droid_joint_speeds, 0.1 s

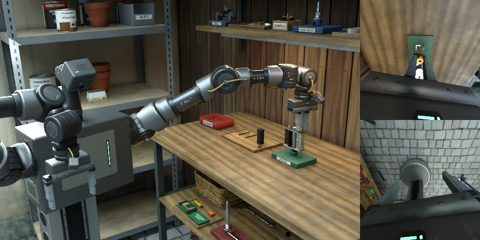R joints 138 29 -94 131 -74 44 -162, 351 -164 155, 0 0 -100, 0 -100 0, 110. L joints -45 140 -31 39 -18 83 -90, 468 765 156, 0 0 -100, -39 -92 0, 16. Torso joints 562. Base. Camera 1298 -551 679, -73 61 -30, 65 76 -4

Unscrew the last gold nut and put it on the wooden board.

[0.00, 0.00, -0.01, 0.00, 0.00, 0.00, -0.01, 0.00, -0.29, -0.01, 0.22, -0.42, -0.94, 0.21, 1.40, 1.00, 0.000, 0.000, 0.000, 0.00]
